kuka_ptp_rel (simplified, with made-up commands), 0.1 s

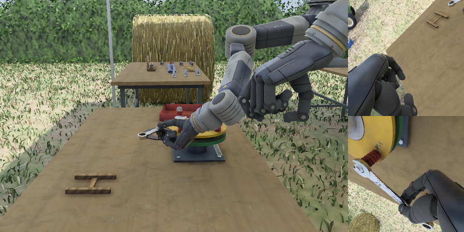R joints -15 76 -114 50 40 -87 -68, 618 -36 143, 84 -54 7, -2 -15 -99, 2, tips 15 40 124, 20 57 126, 6 58 126, -10 37 59, -21 38 55. L joints 93 102 -89 115 92 -49 15, 428 340 273, 0 -1 -100, -99 17 0, 17, tips 17 -24 106, 17 -69 108, 7 -44 74, -10 -40 66, -21 -39 59. Torso joints 643. Base. Camera 603 805 424, -3 -96 -28, -100 3 -1

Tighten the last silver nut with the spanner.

R: PTP_REL {A1 0.09, A2 0.06, A3 0.01, A4 0.09, A5 0.00, A6 -0.01, A7 -0.03}
R: GRIP(0.5)
